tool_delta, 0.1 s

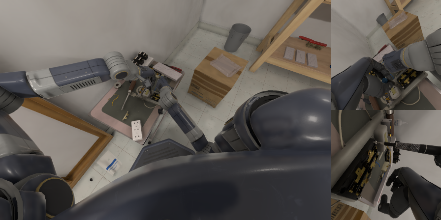R 17 561 450, 48 59 65, -80 -1 60, 13, tips 18 27 106, 18 67 108, 7 44 74, -10 40 66, -21 39 59. L -83 467 371, -3 100 2, -58 0 -81, 4, tips 18 -37 124, 24 -56 125, 6 -57 125, -10 -43 56, -22 -42 51. Camera 1084, 0 90 44, 100 0 0

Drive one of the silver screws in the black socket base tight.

R500500500500500500501t500500500m500500500r500500500l500500500 L499500503502501534496t496486495i498508497m500507497r500500500l501501501
